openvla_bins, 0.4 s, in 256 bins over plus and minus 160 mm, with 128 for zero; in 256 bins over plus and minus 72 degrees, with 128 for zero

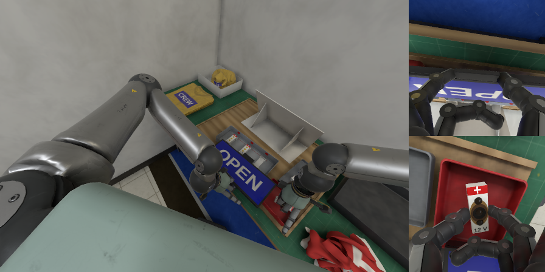R 324 268 550, 8 66 75, -58 64 -50, 19, tips 0 -17 144, 23 104 128, 0 20 149, -23 -22 97. L 92 189 599, 42 27 87, -64 -59 49, 56, tips 0 37 145, 23 -104 128, 0 -36 148, -23 22 97. Base. Camera 664, 0 -61 -79

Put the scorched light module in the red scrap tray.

128 138 144 128 128 128 10 128 128 128 128 128 128 128 128 128 128 128 128 128 128 128 128 128 128 83 128 128 128 128 128 128 128 128 128 128 128 128 128 128 128
